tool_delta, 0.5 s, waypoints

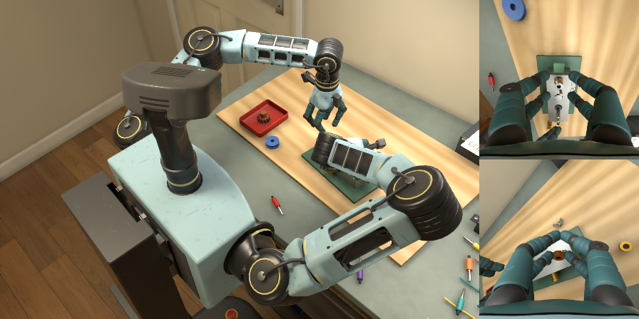R 246 909 783, 53 71 46, 17 44 -88, 0, tips 19 -4 131, 19 9 130, -19 15 131, -19 -17 131. L 153 898 916, 0 100 0, 82 0 57, 27, tips 19 21 131, 19 -22 131, -19 -22 131, -19 22 131. Base. Camera 1033, -7 75 66, 100 9 0

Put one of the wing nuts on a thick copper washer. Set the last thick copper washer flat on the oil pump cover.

R502505504488475540500t500503499i500497499m500495498r500505499 L500500500500500500501t500500500i500501500m500500500r500499500 B500500500
